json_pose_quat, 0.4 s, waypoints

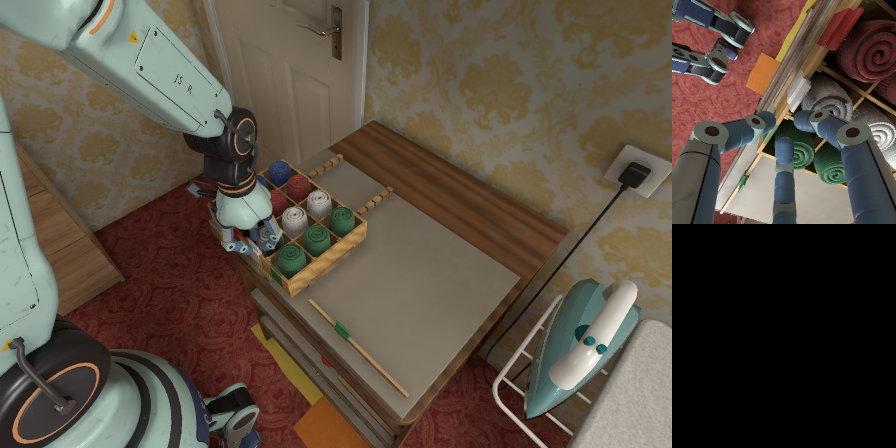R 271 152 129, 0 0 -100, 99 17 0, 20, tips 0 -17 147, 16 10 148, -15 10 147. Base. Camera 169 -284 684, 35 54 -77, 83 -56 -1
{"arm": {"position": [0.271, 0.152, 0.129], "rotation": [0.001, 0.644, 0.765, 0.002], "gripper": 0.020, "thumb": [0.000, -0.017, 0.147], "index": [0.016, 0.010, 0.148], "middle": [-0.015, 0.010, 0.147]}, "base": [0.000, 0.000, 0.000]}

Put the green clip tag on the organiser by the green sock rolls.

{"arm": {"position": [0.297, 0.067, 0.139], "rotation": [0.002, 0.647, 0.762, 0.001], "gripper": 0.019, "index": [0.015, 0.009, 0.147], "middle": [-0.014, 0.009, 0.146]}}
